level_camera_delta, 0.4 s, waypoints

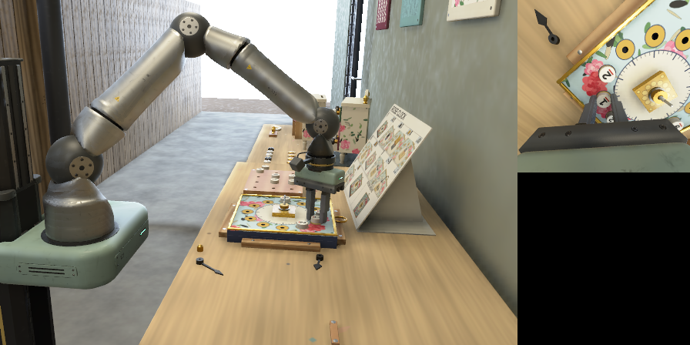R 149 407 1049, 0 100 0, -78 0 62, 25. Base. Camera 453, 1 28 96, 100 -3 0

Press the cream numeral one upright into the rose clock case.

R500507500500501500475 B500500500
